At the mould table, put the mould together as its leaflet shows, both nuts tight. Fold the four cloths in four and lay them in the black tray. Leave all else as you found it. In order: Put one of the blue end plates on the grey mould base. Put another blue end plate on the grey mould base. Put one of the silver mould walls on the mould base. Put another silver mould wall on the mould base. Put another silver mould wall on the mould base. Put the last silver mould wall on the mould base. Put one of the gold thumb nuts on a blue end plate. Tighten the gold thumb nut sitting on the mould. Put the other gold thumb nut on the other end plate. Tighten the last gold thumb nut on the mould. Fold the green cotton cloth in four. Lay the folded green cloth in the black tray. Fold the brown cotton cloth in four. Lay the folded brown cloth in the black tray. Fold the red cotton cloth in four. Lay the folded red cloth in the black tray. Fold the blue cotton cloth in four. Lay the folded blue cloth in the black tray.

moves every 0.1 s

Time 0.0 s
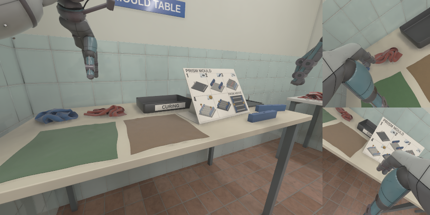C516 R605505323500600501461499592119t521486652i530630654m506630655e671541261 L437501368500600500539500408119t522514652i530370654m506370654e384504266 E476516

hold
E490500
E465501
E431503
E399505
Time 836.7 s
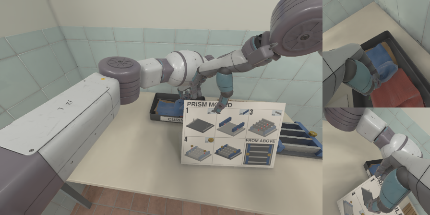C540 R536561331500600500445500583070t521513653i530603654m506603654e655525262 L541619411517598507598484487000t521451652i525431654m509444578e470546335 E506540

L485495501500501504500
L483494501501501504500
L483495501501500504500
L482496502501500504500
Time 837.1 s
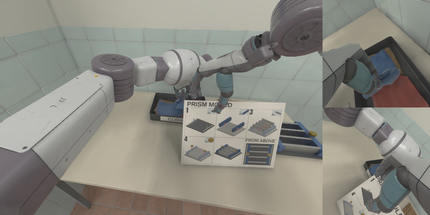C540 R536561331500600500445500583070t521513653i530603654m506603654e655525262 L534617411511599508599490486000t521451652i525431654m509444578e465545336 E506540

L483498502501500505500
L482500501501500506500
L482502500501500506500e492495501
L482503501502500506500
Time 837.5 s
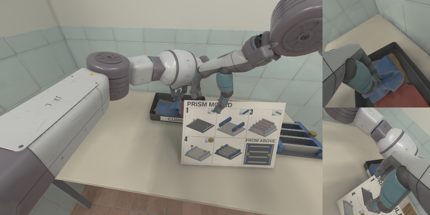C540 R536561331500600500445500583070t521513653i530603654m506603654e655525262 L526617412504599510599498486000t521451652i525431654m509444578e462543336 E506540

L482503501502500506500
L483504500502500506500
L482505501502500506500
L483507500502501506500
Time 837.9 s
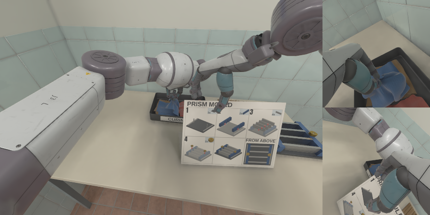C540 R536561331500600500445500583070t521513653i530603654m506603654e655525262 L519618412496599513599506486000t521451652i525431654m509444578e458543337 E506540

L485508500502501506500
L486508500502501506500
L488508501502501506500
L489507500501501505500
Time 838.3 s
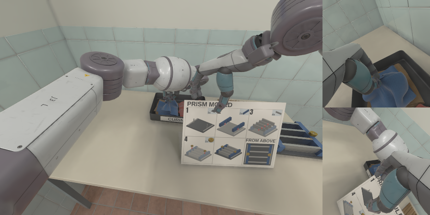C540 R536561331500600500445500583070t521513653i530603654m506603654e655525262 L513621412488598516598514484000t521451652i525431654m509444578e456544337 E506540

L492505500501500504500e499499499
L493504500501500503500e500498500
L496502501501500502500
hold
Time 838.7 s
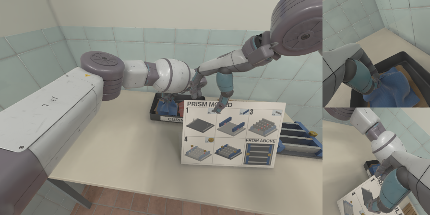C540 R536561331500600500445500583070t521513653i530603654m506603654e655525262 L510623413485597517597518484000t521451652i525431654m509444578e456544337 E506540

hold
L500500500
hold
hold
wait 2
